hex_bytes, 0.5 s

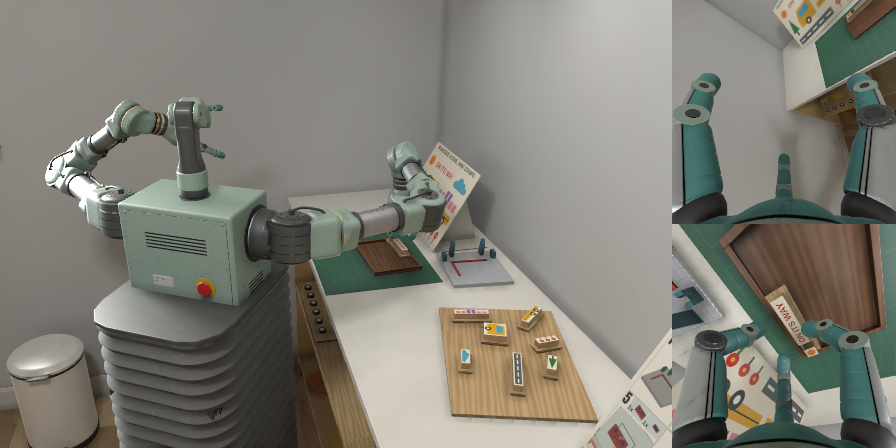R 192 777 1699, 5 100 5, -70 0 72, 46, tips 0 -31 147, 27 16 146, -27 15 147. L -360 481 1728, 74 37 56, 40 42 -81, 142, tips 0 82 147, 71 -41 147, -71 -41 147. Base. Camera 846, -1 40 92, 100 1 0

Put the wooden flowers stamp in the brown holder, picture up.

7D93C25255AC2EB905ACF8008008008008008008008008008068067FD800800800000800800800800800800800800800800800800
